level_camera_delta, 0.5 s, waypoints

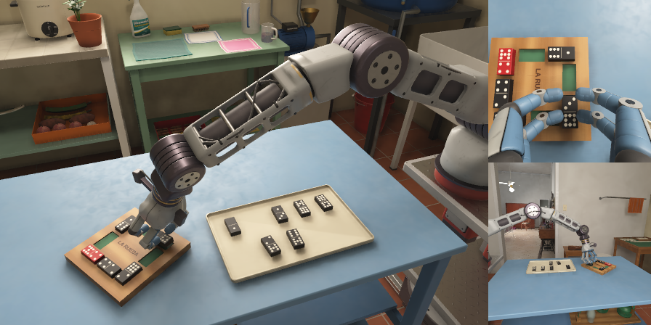R -198 604 599, -32 91 26, 60 -1 80, 16, tips 18 -16 131, 18 16 131, -18 17 131, -18 -17 132. Base. Camera 644, 0 57 82, 100 1 0

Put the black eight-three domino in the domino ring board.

R501507499505501506502t500498500i500502500m500496497r500504497 B500500500
